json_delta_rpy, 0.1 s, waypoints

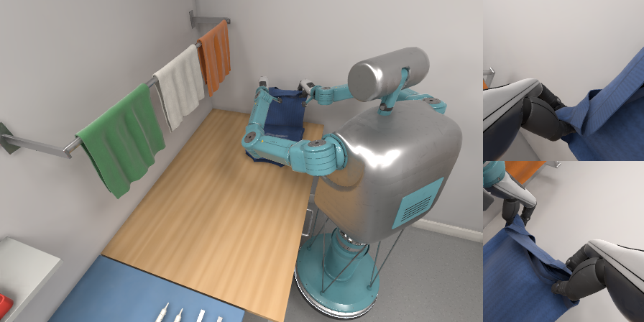R 608 -75 1051, 60 -9 -79, 78 -12 61, 2, tips 14 35 125, 22 51 126, 6 52 126. L 757 60 1052, 65 -31 -69, -63 30 -72, 3, tips 19 -32 125, 22 -51 126, 4 -49 126. Base. Camera -352 673 1730, 67 -27 -69, -43 -90 -6

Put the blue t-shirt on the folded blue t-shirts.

{"right": {"position": {"x": -12.8, "y": 11.5, "z": -18.1}, "rotation": {"roll": 0.0, "pitch": 1.7, "yaw": 0.2}, "grip": 0.00, "thumb": {"thumb_x": 5.8, "thumb_y": 40.5, "thumb_z": -21.8}, "index": {"index_x": -3.8, "index_y": -27.5, "index_z": -14.7}, "middle": {"middle_x": -0.6, "middle_y": -14.9, "middle_z": -7.4}}, "left": {"position": {"x": -15.8, "y": 14.7, "z": -17.9}, "rotation": {"roll": 0.6, "pitch": 1.3, "yaw": 0.8}, "grip": 0.00, "thumb": {"thumb_x": 1.9, "thumb_y": -42.5, "thumb_z": -21.3}, "index": {"index_x": -3.7, "index_y": 27.4, "index_z": -14.4}, "middle": {"middle_x": 1.2, "middle_y": 13.2, "middle_z": -8.1}}, "base": {"forward": -0.3, "left": 0.3, "turn_left": 0.0}}
